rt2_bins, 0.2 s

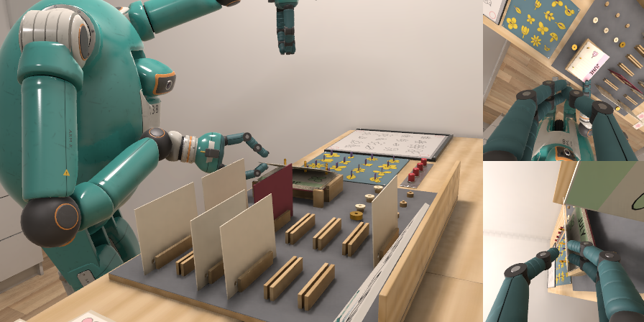R 388 -128 97, 97 5 -22, -20 -28 -94, 12, tips 0 -15 145, 12 14 146, -12 14 146. L 468 -18 336, 0 0 -100, -1 -100 0, 0, tips 0 5 145, 12 -3 146, -12 -3 146. Base. Camera 312 -1148 375, 3 96 -26, 100 -4 -5

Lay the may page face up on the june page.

0 117 132 130 128 128 128 230 128 128 128 128 128 128 128 128 128 128 128 128 128 128 128 255 128 128 128 128 128 128 128 128 128 128 128 128
